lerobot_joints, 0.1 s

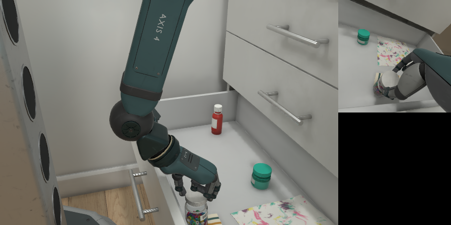R joints 101 89 109 -55 23, 10 -388 96, 22 -9 -97, -49 -87 -3, 27, tips 15 18 124, 15 75 125, 6 45 64. Torso joints 496. Camera -465 -206 554, 86 -23 -46, -26 -97 -1
{"j1.pos": 101.3, "j2.pos": 89.0, "j3.pos": 108.5, "j4.pos": -54.9, "j5.pos": 23.1, "grip.pos": 28, "thumb_x.pos": 15.3, "thumb_y.pos": 17.9, "thumb_z.pos": 124.4, "index_x.pos": 15.4, "index_y.pos": 75.4, "index_z.pos": 125.2, "middle_x.pos": 6.1, "middle_y.pos": 44.9, "middle_z.pos": 63.5, "t1.pos": 495.7}

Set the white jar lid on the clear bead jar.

{"j1.pos": 101.4, "j2.pos": 89.9, "j3.pos": 107.7, "j4.pos": -54.9, "j5.pos": 23.1, "grip.pos": 12, "thumb_x.pos": 15.2, "thumb_y.pos": 25.7, "thumb_z.pos": 123.5, "index_x.pos": 16.2, "index_y.pos": 66.7, "index_z.pos": 123.9, "middle_x.pos": 6.1, "middle_y.pos": 44.9, "middle_z.pos": 63.4, "t1.pos": 495.7}
